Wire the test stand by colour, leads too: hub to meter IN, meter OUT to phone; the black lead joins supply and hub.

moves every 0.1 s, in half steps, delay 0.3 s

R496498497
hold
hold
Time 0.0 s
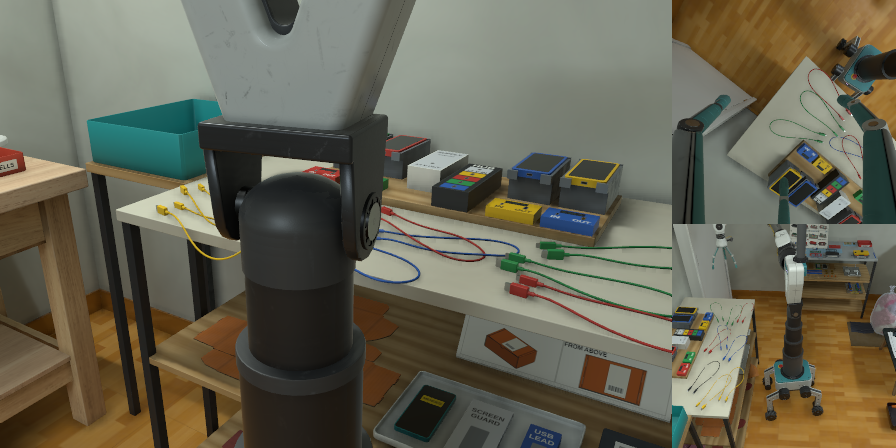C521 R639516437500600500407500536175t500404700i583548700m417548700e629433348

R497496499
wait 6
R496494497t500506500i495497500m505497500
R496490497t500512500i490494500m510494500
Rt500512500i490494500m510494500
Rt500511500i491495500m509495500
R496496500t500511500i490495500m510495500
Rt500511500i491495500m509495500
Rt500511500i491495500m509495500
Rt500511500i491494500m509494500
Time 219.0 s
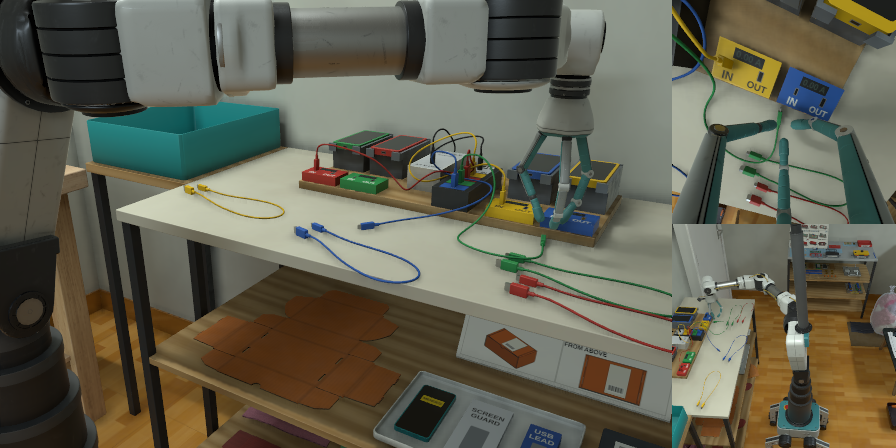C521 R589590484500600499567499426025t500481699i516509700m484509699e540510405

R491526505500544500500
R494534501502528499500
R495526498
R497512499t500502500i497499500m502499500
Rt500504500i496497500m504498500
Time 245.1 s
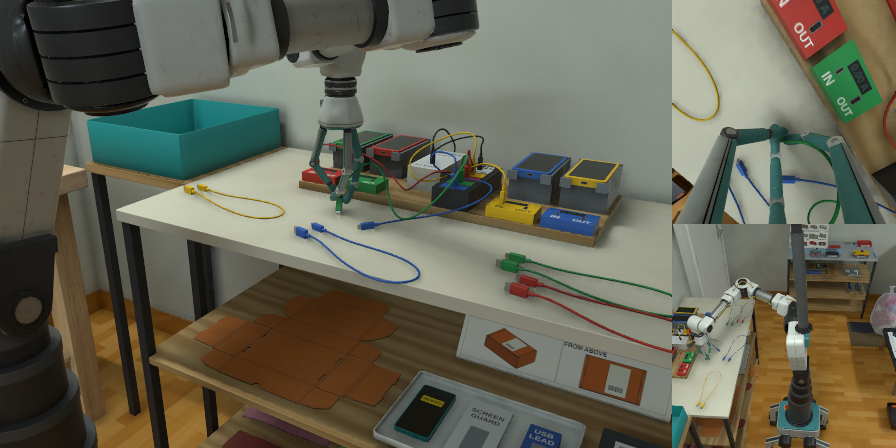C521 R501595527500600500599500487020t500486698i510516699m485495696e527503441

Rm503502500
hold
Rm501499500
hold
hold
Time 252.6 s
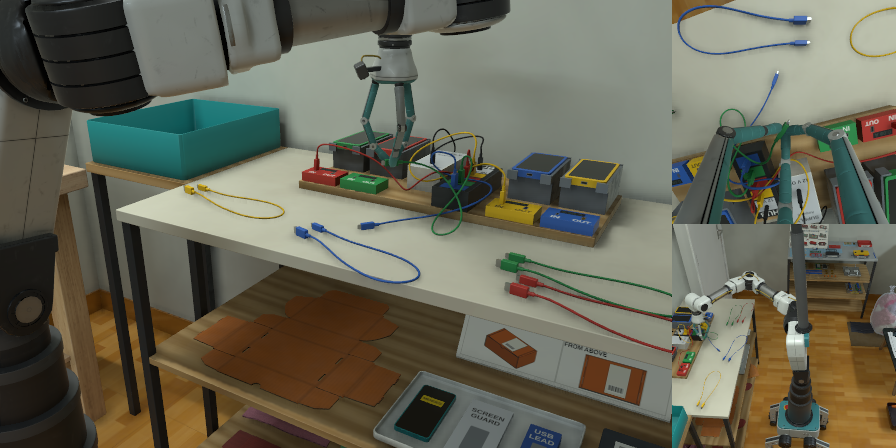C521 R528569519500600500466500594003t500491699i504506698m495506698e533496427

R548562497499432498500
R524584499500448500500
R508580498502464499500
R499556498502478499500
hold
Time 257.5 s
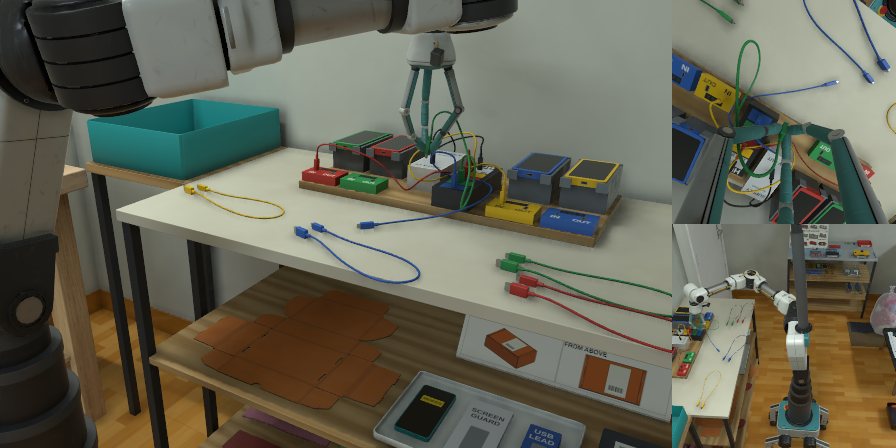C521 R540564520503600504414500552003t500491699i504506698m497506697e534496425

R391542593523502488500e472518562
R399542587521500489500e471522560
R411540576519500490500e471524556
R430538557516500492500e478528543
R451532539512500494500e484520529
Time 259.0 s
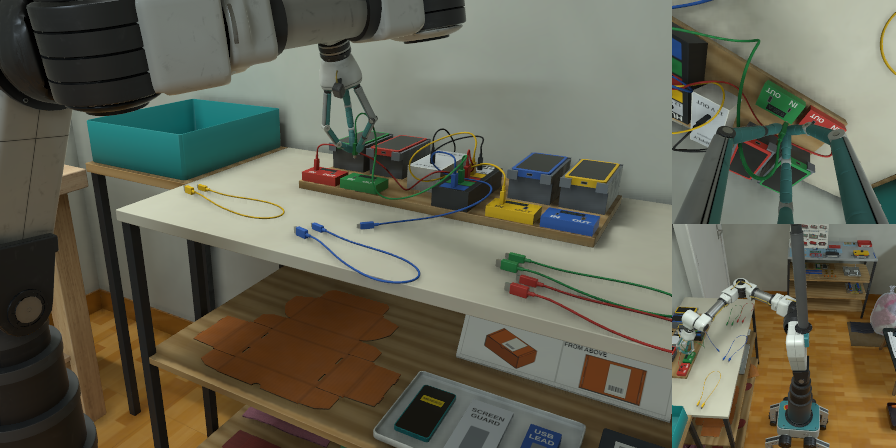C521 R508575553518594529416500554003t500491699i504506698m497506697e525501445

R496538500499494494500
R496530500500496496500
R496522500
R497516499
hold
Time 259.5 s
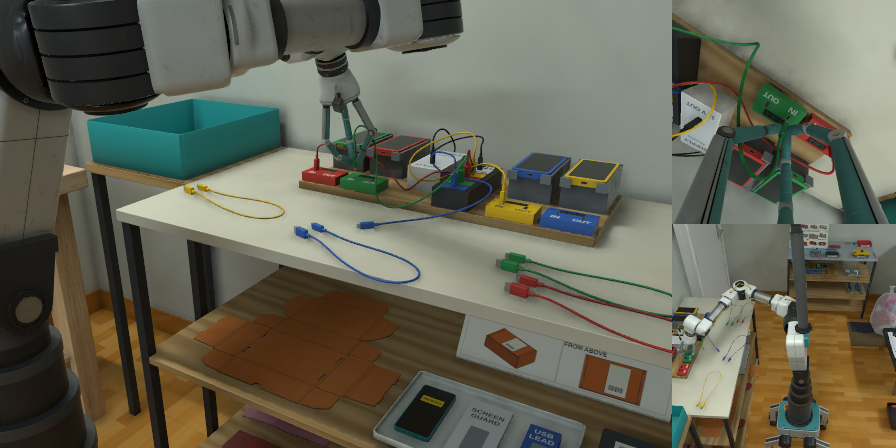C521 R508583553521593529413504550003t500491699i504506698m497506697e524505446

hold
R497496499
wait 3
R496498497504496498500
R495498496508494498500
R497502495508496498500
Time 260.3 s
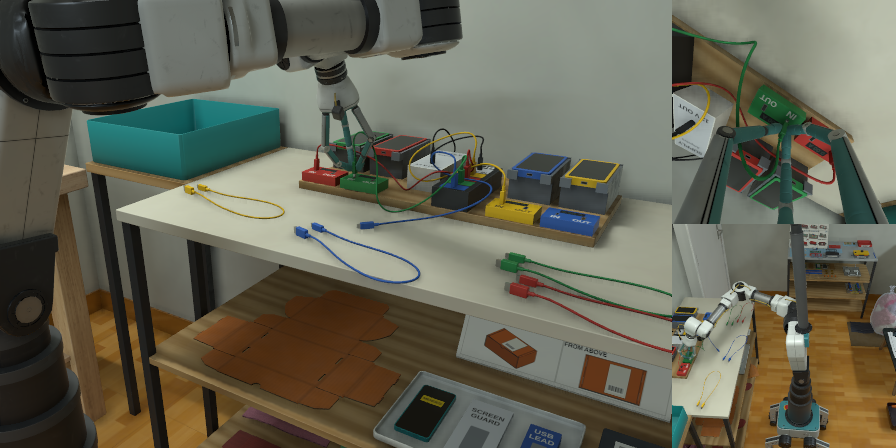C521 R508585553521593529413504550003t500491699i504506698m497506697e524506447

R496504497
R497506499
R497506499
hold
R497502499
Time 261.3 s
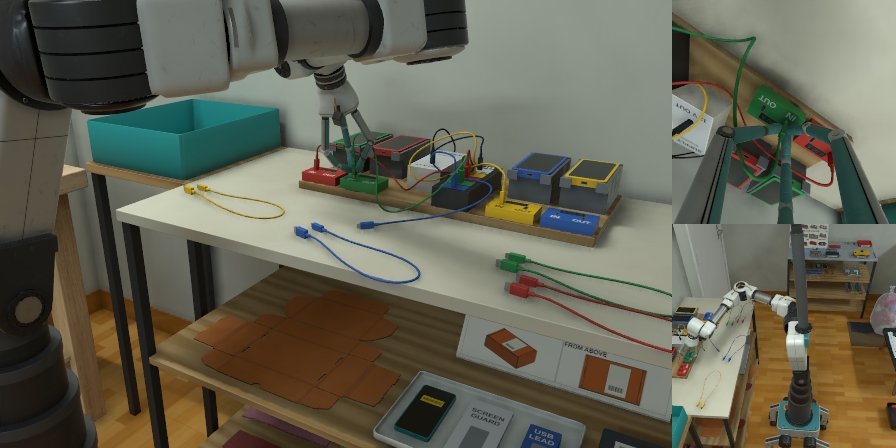C521 R507586553522592534412503548003t500491698i504506698m497506697e526507444

R496510497500504500500
R496510497
hold
hold
R496510497t500527488i472480483m526481485
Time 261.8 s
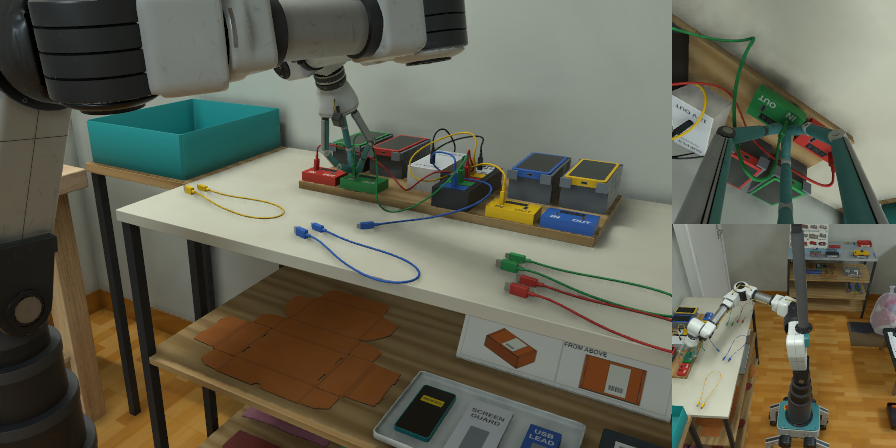C521 R508587553522591534413503549002t500491699i504506698m497506697e525508445

R496512497498502501500t500528488i471480483m527481484
R495514496498504501500
Ri471479483
R494512497m527480484
hold
hold
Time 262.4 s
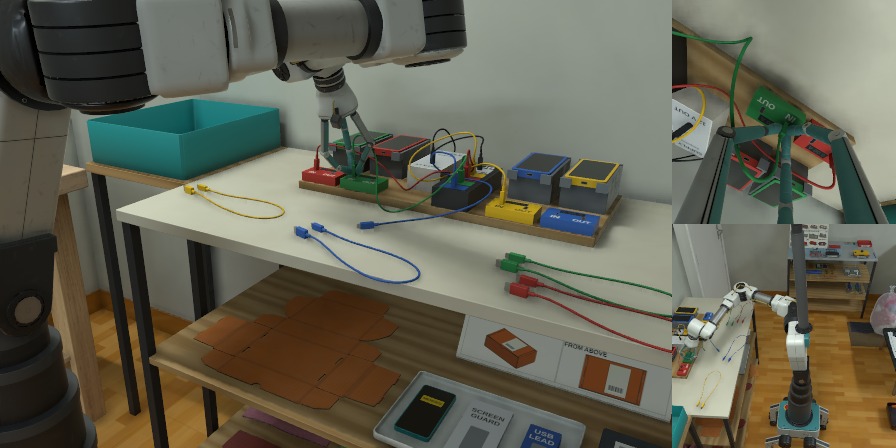C521 R507587553523591533414503551002t500491698i504506698m497506697e525508445

R496510497
R496512497
hold
hold
R496506497
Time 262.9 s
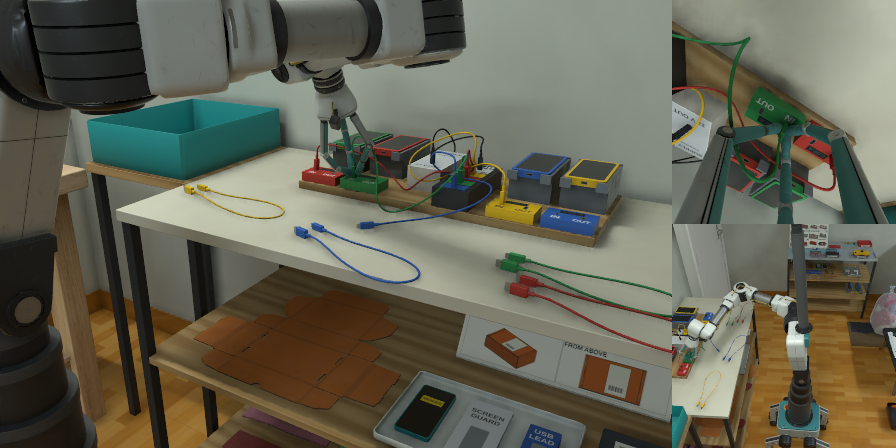C521 R507588553523591533414503551002t500491699i503506698m497506697e525508445

R496500497
R496498497
Ri472480483m527481484
R496498497t500519492i480485489m518486490
R496496497t500503498i498495497m501496498
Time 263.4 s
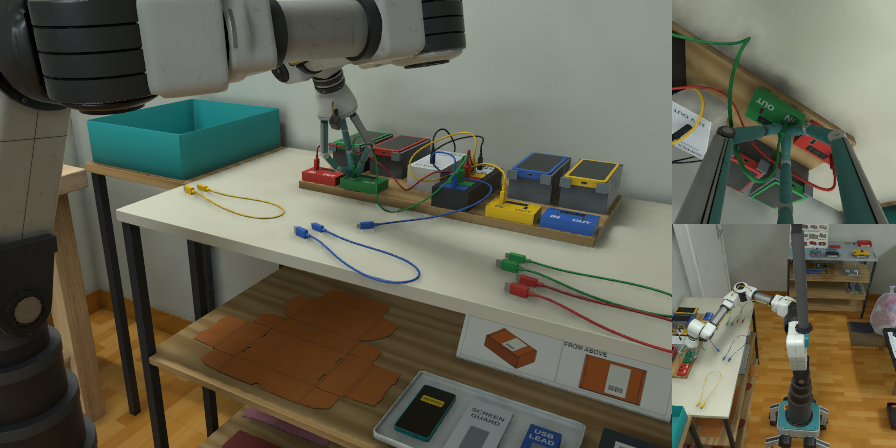C521 R507587553523592533414503551002t500491699i504506698m497506697e525508445

Rt500492500i511502501m489502502
R496494497t500496501i508501502m492501503
R496486497t500491501i512504502m488504502e500490500
R497476499t500492501i508504501m492504501e500486500
R497462499t500494500e498476501
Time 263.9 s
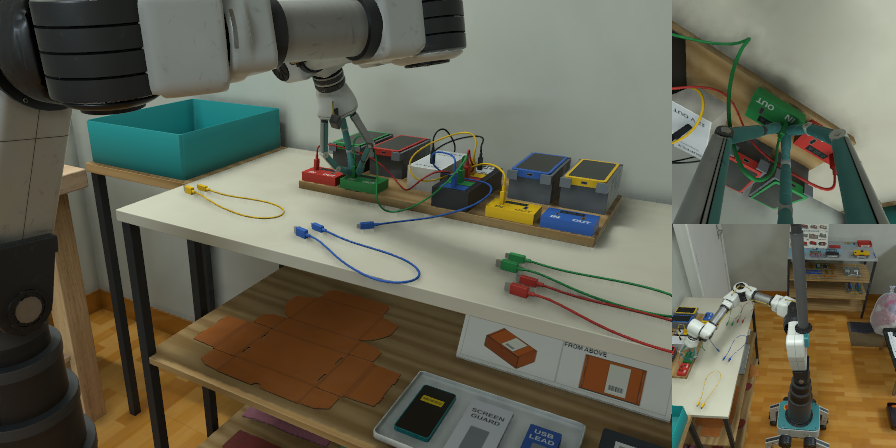C521 R507587553523592533414503551011t500486698i509507698m491507698e525508445

R496448497t500499500i502501500m498501500e499472498
R494430492t500495500i505502500m495503500e503470492
R491420487i504502500e503466492
R488420486e502462490
R489430488
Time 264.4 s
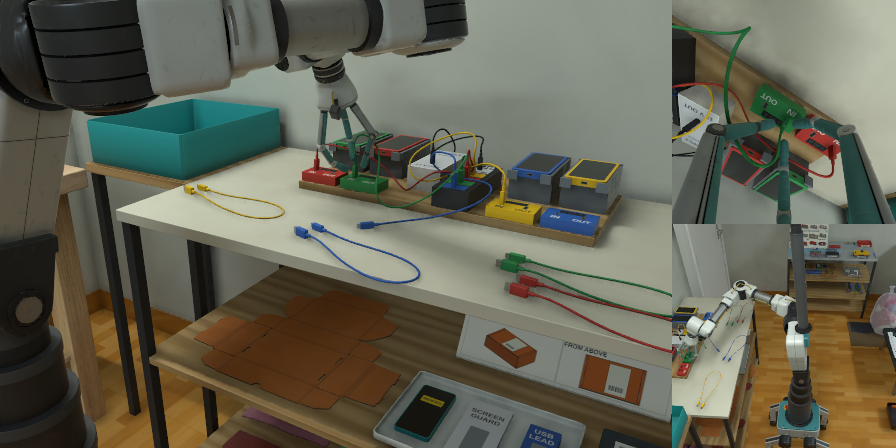C521 R507582553523592533414503551031t500478699i519511700m481511700e525504445

R491454491
R495478496
hold
hold
hold
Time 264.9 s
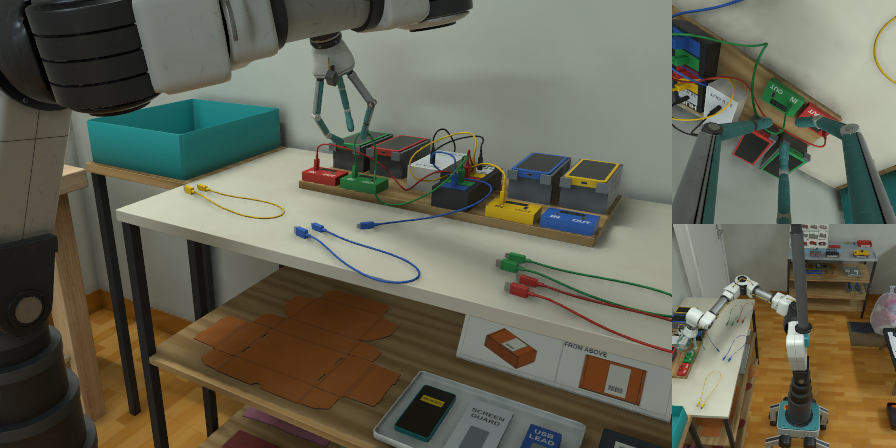C521 R506567551523592533414503551040t500473700i523513700m477513700e526497442

hold
hold
hold
hold
R506502468495514507500t500505500i496498500m504498500
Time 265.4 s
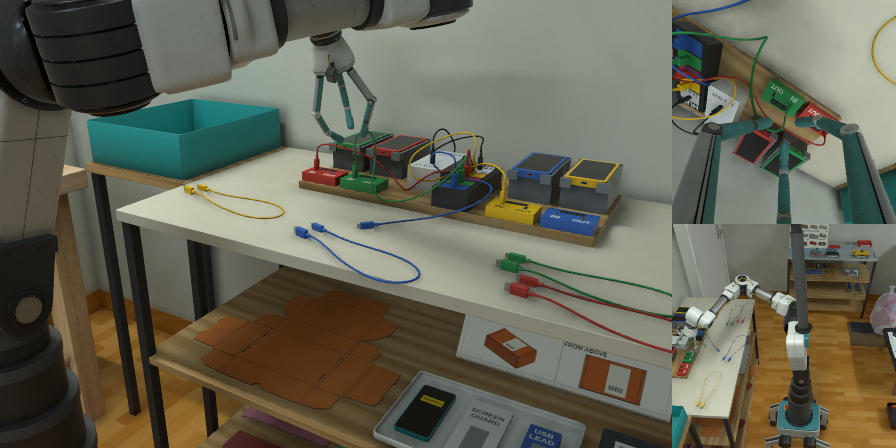C521 R506566550523592533414503551040t500473700i523513700m477513700e526496442

R517508433491528518500i495497500m504497500
R528518398486542525500t500505500m504497500
R534528376482552530500t500501500i499499500m501499500
R535540369480556531500t500508498i490495497m510495497e540516421
R535548369477558530500t500502500i498499500m502499500
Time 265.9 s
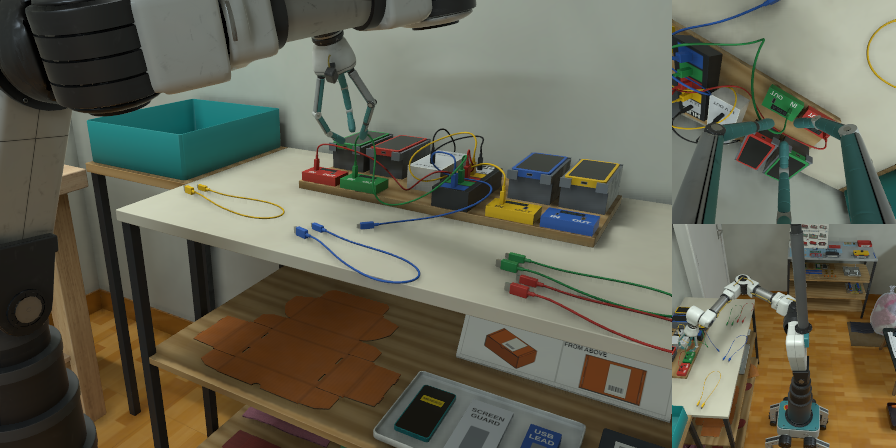C521 R507567546521593529418501557033t500477700i520511700m480512700e527497440

R532554380477554525500t500506498i492495497m508496497
R528558398477548521500t500498501i504502501m497502501
R518556427481536515500t500498501
R511550456487526509500i505503502m496502502
R503532480493514504500
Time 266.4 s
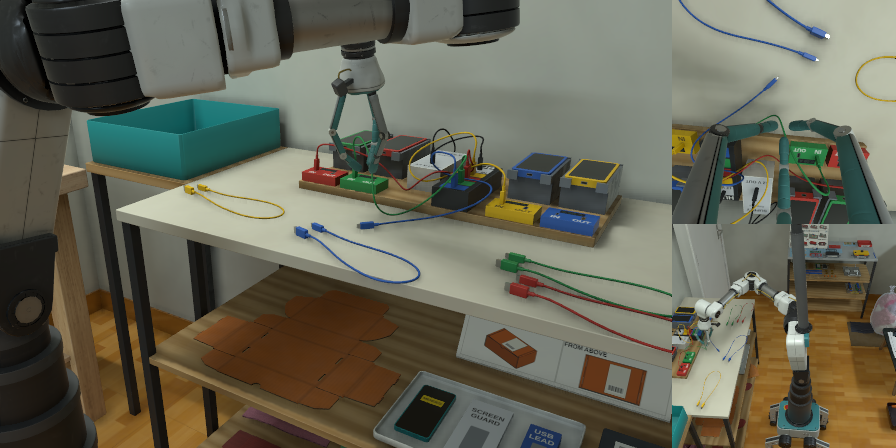C521 R514578514506599508452495587016t500485698i511506698m488507697e537502419

hold
hold
hold
hold
hold
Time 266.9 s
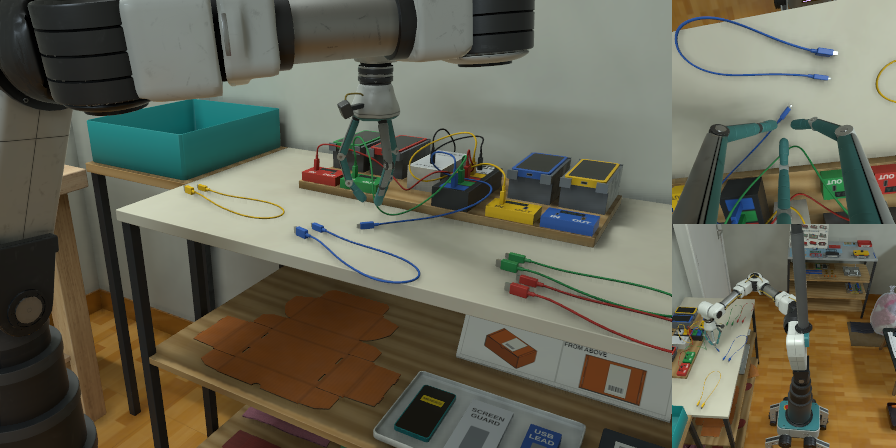C521 R516586506500600500466500594025t500482700i516509699m484509699e537505417

hold
R495502498500520500500
R493506495500542500500e501500497
R492510493500562500500e502500495
R491512491500576500500
R490514489500582500500
R490516489500586500500
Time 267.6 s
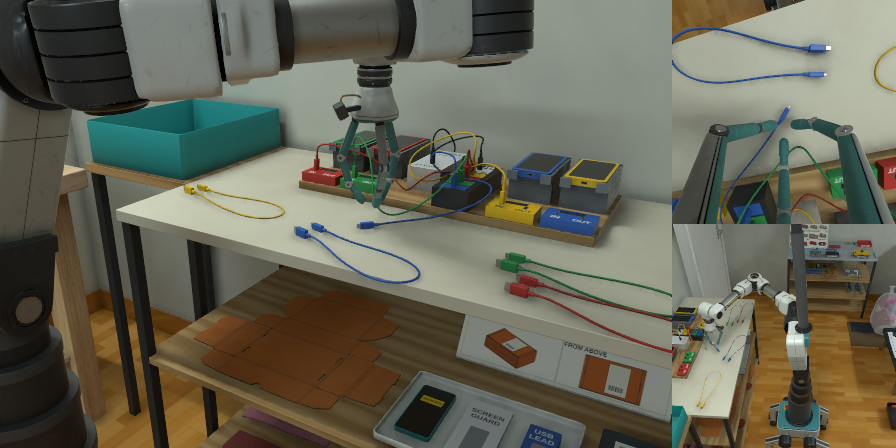C521 R515587506500600500480500598025t500482700i516509699m484509699e537505417

R491514491500584500500
R491514491500582500500e502506495
R491514491500572500500e502504495
R492516493500560500500e502506495
R493526495500540500500e501514497
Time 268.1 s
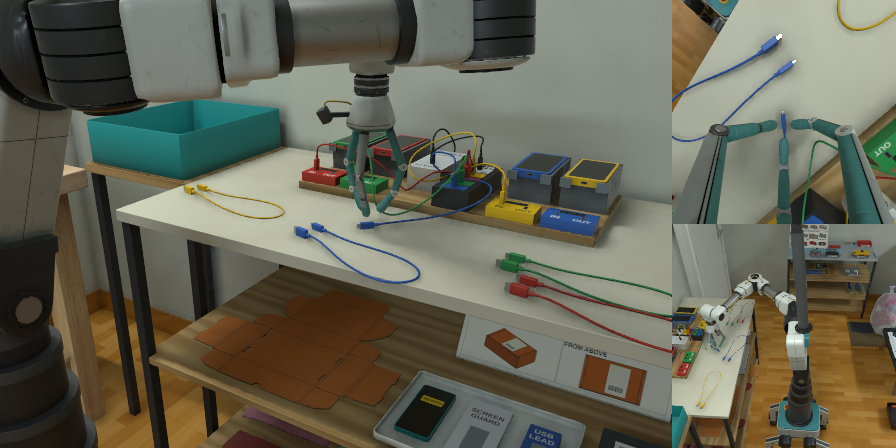C521 R514591504500600500541500591025t500482700i516509699m484509699e538506416

R495534496500524500500e502518499
R497526499
Rt500503500i498499500m502499500
Rt500505500i496498500m504498500
Rt500505500i496498500m504498500
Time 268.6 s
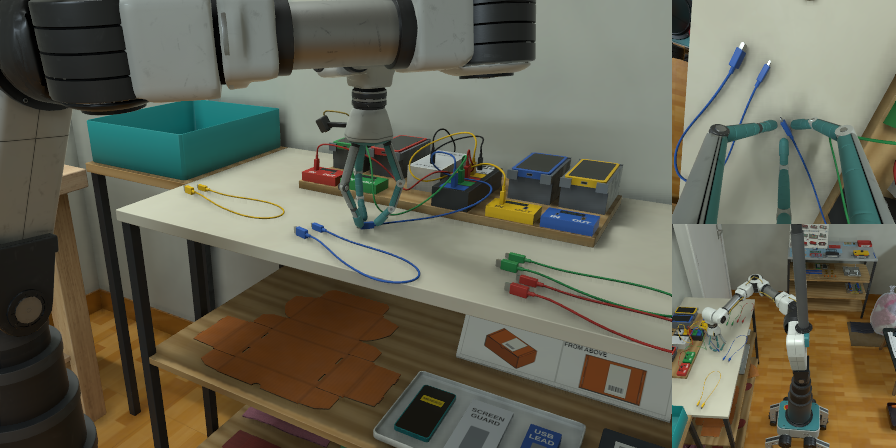C521 R513597502500600499571500570025t500482700i516509699m484509699e538509416

Rt500505500i496498500m504498500
Rt500505500i496498500m504498500
Rt500505500i496498500m504498500
Rt500501500i499500500m504498500
Rt500499500m504497500
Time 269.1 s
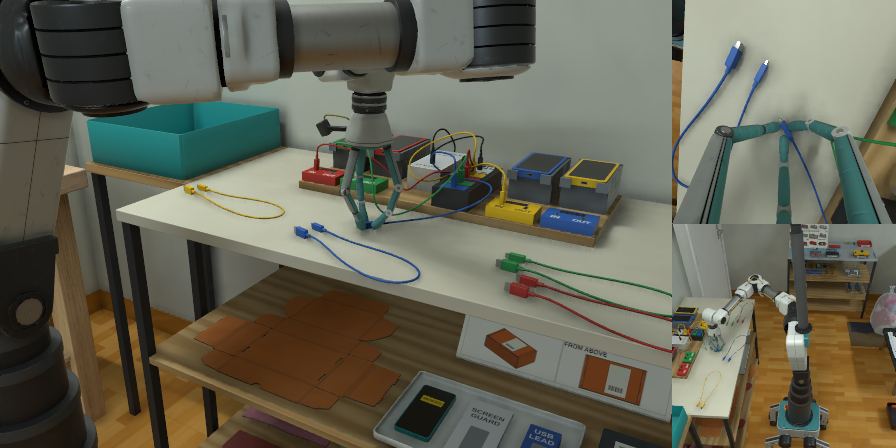C521 R513598503500600500571500570012t500489700i512507700m489506699e538509416

R497498499m505497500
Rm505497500
Rt500502499i498499499m503500499
Rt500506498i493496497m507497497
Rt500508497i489494496m510496495
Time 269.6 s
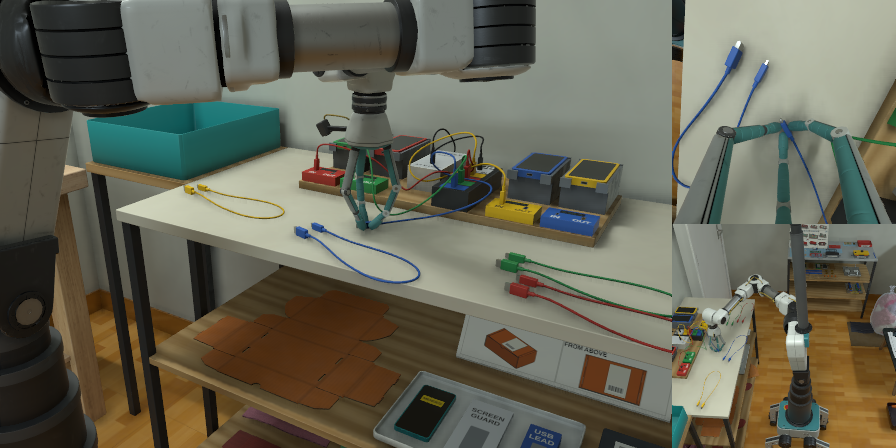C521 R513598503500600500571500570009t500489700i512507700m493503700e538509416

Rm509496496
Ri489494496
Rt500504499
Rm508498497
hold
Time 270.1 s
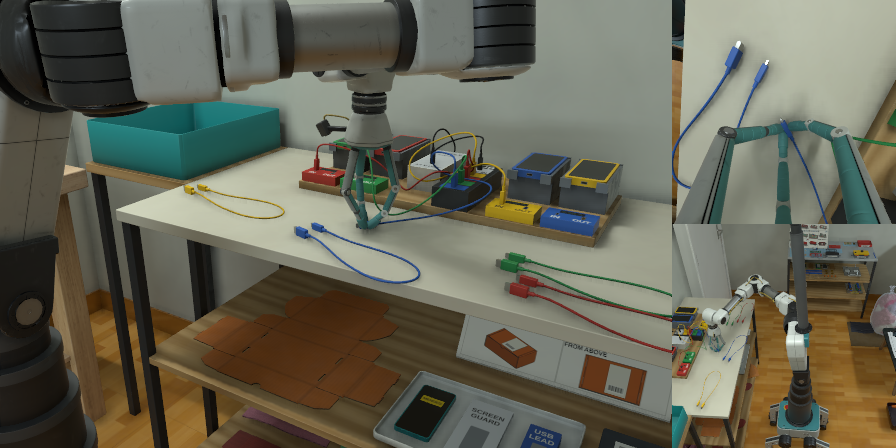C521 R513598503500600500571500570005t500493698i511506700m495501699e538509416

hold
R503464501500496500500t500506498i487493495m511497496
R514430502500488500500t500512495i480489491m518493492
R539398506500478500500t500515494i476487489m522491490
R566390510500466500500i475486489e500456487
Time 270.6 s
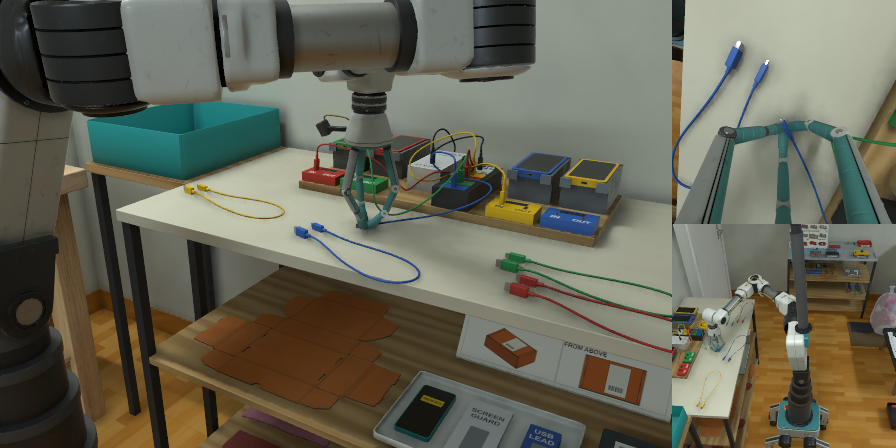C521 R513597503500600499571501571004t500493699i511506700m495501699e538509416

R590390516500460500500
R603396516500454500500
R613406518500452500500i477487490
R620422518500450500500
R626458520499448498500
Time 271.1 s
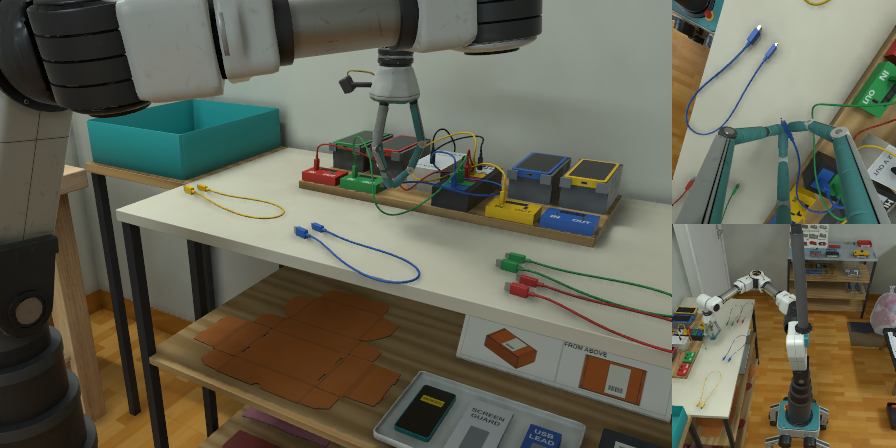C521 R528574505499600500551500586003t500494698i511506699m495501699e538500413

R623496519501450497500i476486489m522492490e493506533
R595546513501456497500e495520525
R559576510501466497500
R524584503501476497500
R507568501501486497500
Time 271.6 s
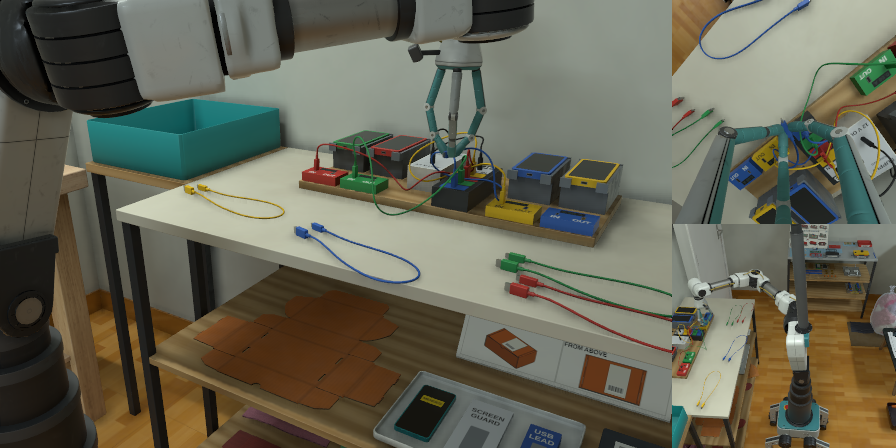C521 R553566508499600500520500598003t500494698i511506699m495501699e537498417

R499540498
R496518497t500513495i476487489m523493490
hold
hold
hold
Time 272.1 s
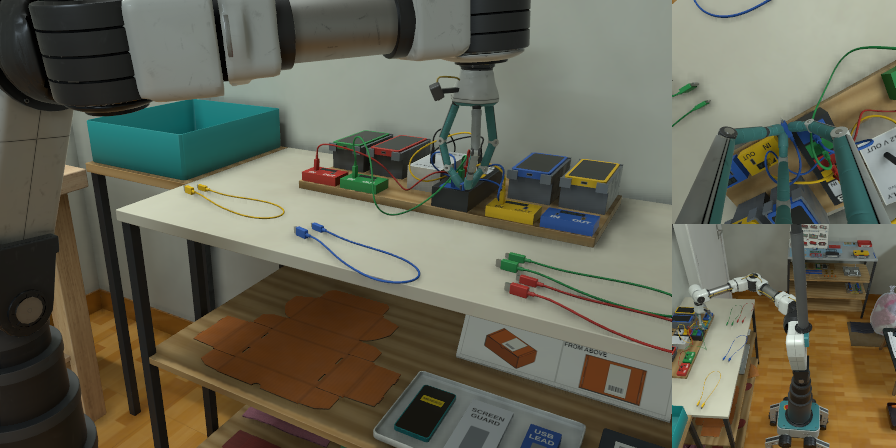C521 R558581509500600500505500600003t500494698i511506699m495501699e537504419

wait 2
R497508499500496500500
R497518499m523494490
R497526499500496500500
R497526499
R498524501
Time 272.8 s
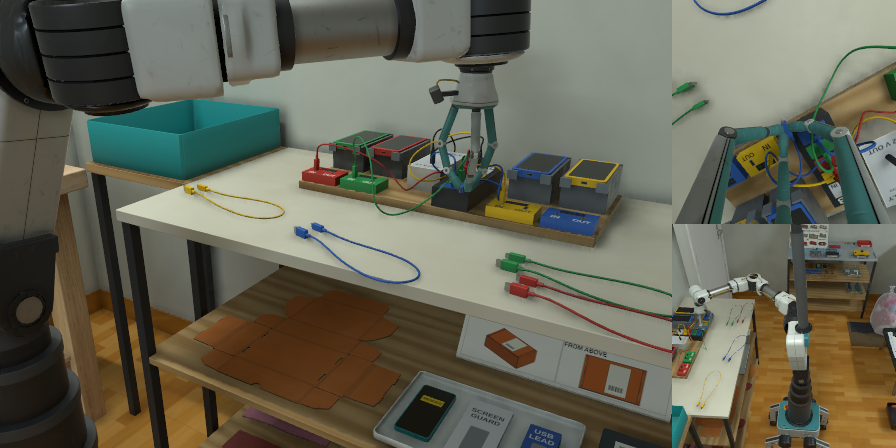C521 R558583509500600500504500600003t500494698i511507699m496502699e537506419

R500526504t500514494i475487489m522495491
R502524508
R503520510i477487489m520489490
R502512508
hold
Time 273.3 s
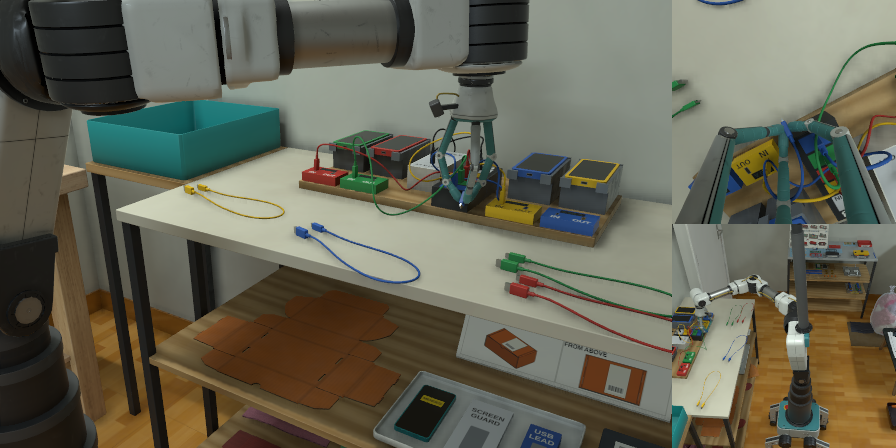C521 R558588509500600500503500600002t500494698i511506699m496501698e537508419

hold
hold
hold
Ri476488490
Rt500517493i473486488m523489488
Rt500521491i469484485m527487485
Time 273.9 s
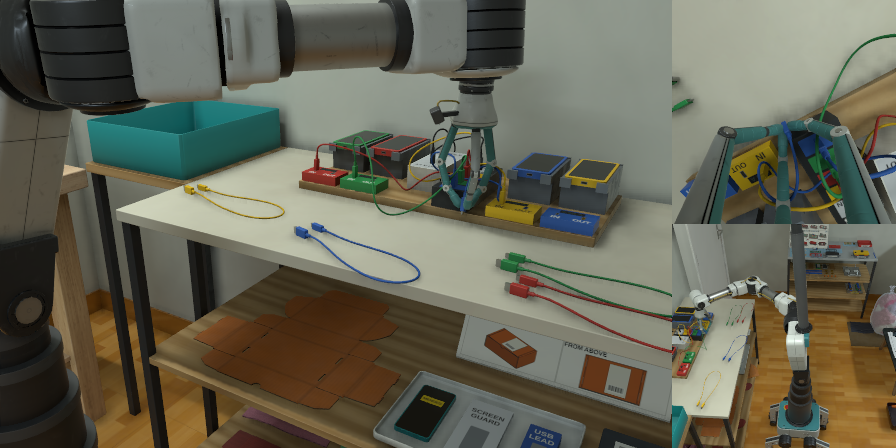C521 R559591510500600500503500600002t500494698i511505699m496500698e537509421

R498494501m528486485
R495478494i468484484
R491456487
R491424487502500499500e504468482
R492402489e502460486
R496376493504500498500e500452491
R505366493507500496500e500450487
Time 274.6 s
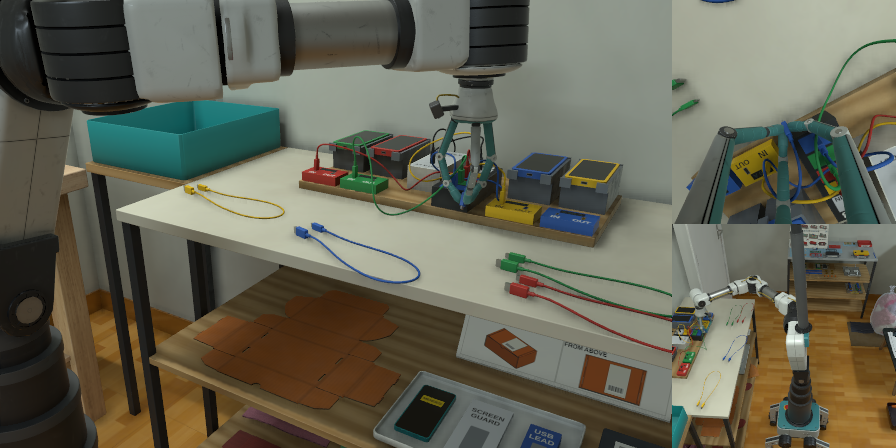C521 R558585509500600500503500600002t500495697i511506699m496500698e537507418

R546390480513502491500e506466463
R589436467520502487500e512490442
R624488456524502485500e517516428
R638518453526500484500e516528426
R630540455526500484500e513536430
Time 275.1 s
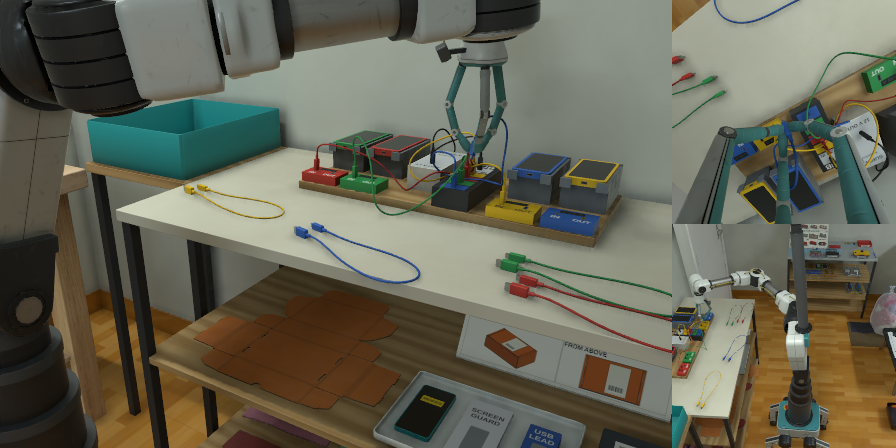C521 R565562506505600508504492600002t500495697i511506699m496500698e538498411

R613550461526500484500
R582556471520502487500
R551552480515502490500
R522532491
R507514496504500495500
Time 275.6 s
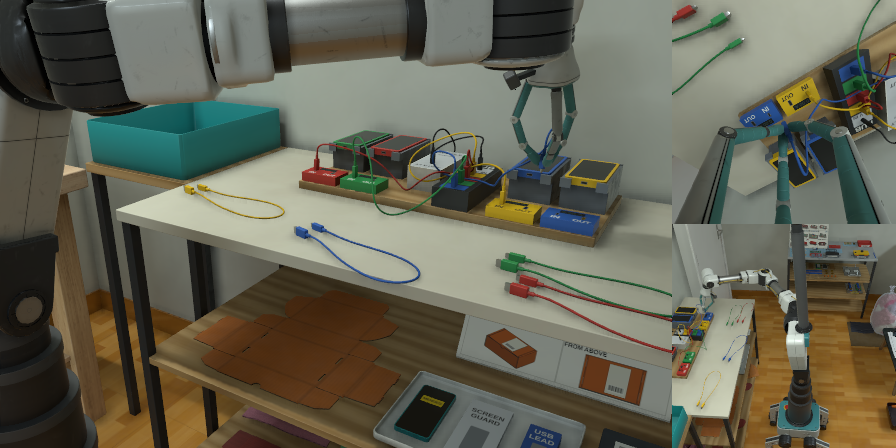C521 R593570498516595526502474596002t500495697i511506699m496500698e541505396

hold
hold
hold
hold
hold
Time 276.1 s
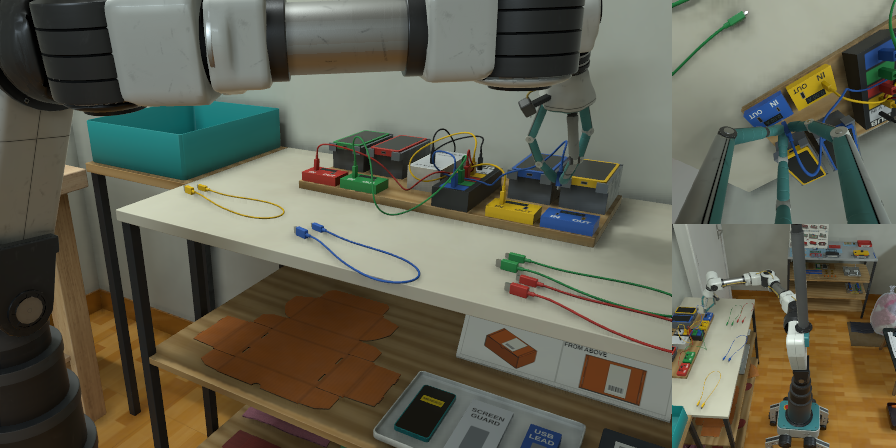C521 R597575497519594529502470595002t500495697i511506699m496500698e541507393

R499516494511494499500
R500534491519490497500
R502544486523488497500
R501540488523490497500
R501534493517492498500
R498526496510496497500
R497516499
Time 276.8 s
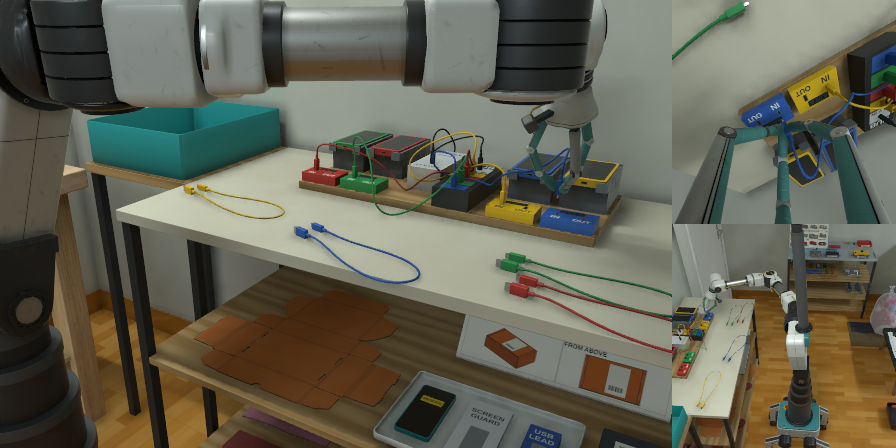C521 R597579496518591538497462592002t500495697i511506699m496500698e541510386

hold
hold
hold
hold
hold
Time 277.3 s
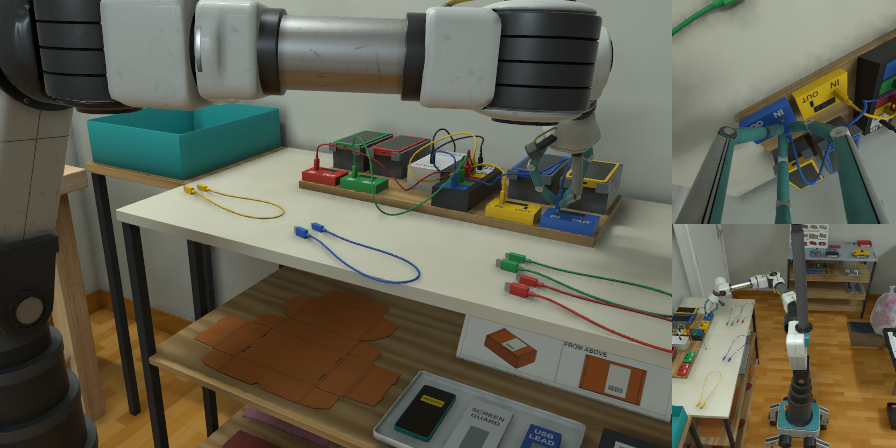C521 R598585496518587545493455589002t500495697i511506699m496500698e540513382

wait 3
R496496500
hold
hold
R495498498507500496500
R494500497512500494500
R495502494512500494500
R496504497
R496506500
R496506500
